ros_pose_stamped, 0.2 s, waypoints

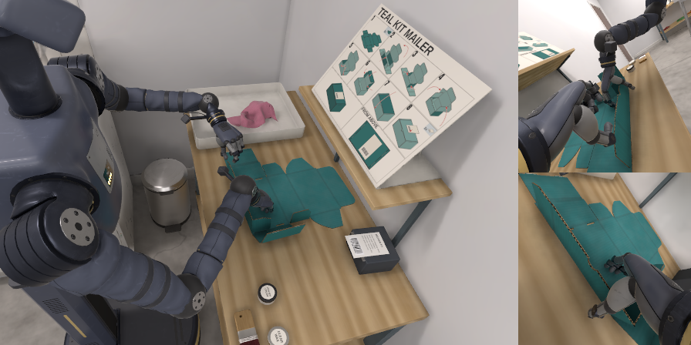R 482 63 24, -16 -3 -99, 86 49 -15, 90, tips 15 -7 124, 21 100 125, 4 97 124, -12 100 122, -28 99 105. L 446 223 115, 15 -47 -87, -28 82 -49, 30, tips 16 -16 108, 16 -78 109, 6 -43 74, -10 -40 66, -21 -39 60. Base. Camera 258 -550 920, 24 64 -73, 96 -27 9
right_pose: {position: {x: 0.4821, y: 0.0632, z: 0.0244}, orientation: {x: -0.501, y: -0.862, z: 0.054, w: 0.060}}
right_gripper: {position: 0.0901}
right_thumb: {thumb_x: 0.0154, thumb_y: -0.0069, thumb_z: 0.1241}
right_index: {index_x: 0.0210, index_y: 0.0998, index_z: 0.1251}
right_middle: {middle_x: 0.0039, middle_y: 0.0967, middle_z: 0.1241}
right_ring: {ring_x: -0.0124, ring_y: 0.0997, ring_z: 0.1219}
right_little: {little_x: -0.0276, little_y: 0.0994, little_z: 0.1050}
left_pose: {position: {x: 0.4465, y: 0.2229, z: 0.1151}, orientation: {x: -0.155, y: 0.954, z: -0.253, w: 0.037}}
left_gripper: {position: 0.0303}
left_thumb: {thumb_x: 0.0159, thumb_y: -0.0155, thumb_z: 0.1078}
left_index: {index_x: 0.0159, index_y: -0.0783, index_z: 0.1086}
left_middle: {middle_x: 0.0059, middle_y: -0.0434, middle_z: 0.0743}
left_ring: {ring_x: -0.0096, ring_y: -0.0397, ring_z: 0.0659}
left_little: {little_x: -0.0215, little_y: -0.0394, little_z: 0.0597}
base: {forward: 0.0000, left: 0.0000, turn_left: 0.000}

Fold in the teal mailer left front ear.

right_pose: {position: {x: 0.4795, y: 0.0606, z: 0.0025}, orientation: {x: -0.496, y: -0.860, z: 0.082, w: 0.086}}
right_gripper: {position: 0.0960}
right_thumb: {thumb_x: 0.0152, thumb_y: -0.0056, thumb_z: 0.1244}
right_index: {index_x: 0.0217, index_y: 0.0996, index_z: 0.1249}
right_middle: {middle_x: 0.0070, middle_y: 0.1174, middle_z: 0.1234}
right_ring: {ring_x: -0.0124, ring_y: 0.0995, ring_z: 0.1219}
right_little: {little_x: -0.0277, little_y: 0.0992, little_z: 0.1048}
left_pose: {position: {x: 0.4380, y: 0.2253, z: 0.0919}, orientation: {x: -0.099, y: 0.952, z: -0.287, w: 0.037}}
left_gripper: {position: 0.0296}
left_thumb: {thumb_x: 0.0157, thumb_y: -0.0160, thumb_z: 0.1084}
left_index: {index_x: 0.0161, index_y: -0.0769, index_z: 0.1079}
left_middle: {middle_x: 0.0059, middle_y: -0.0434, middle_z: 0.0738}
left_ring: {ring_x: -0.0096, ring_y: -0.0398, ring_z: 0.0657}
left_little: {little_x: -0.0211, little_y: -0.0392, little_z: 0.0606}
base: {forward: 0.0000, left: 0.0000, turn_left: 0.001}
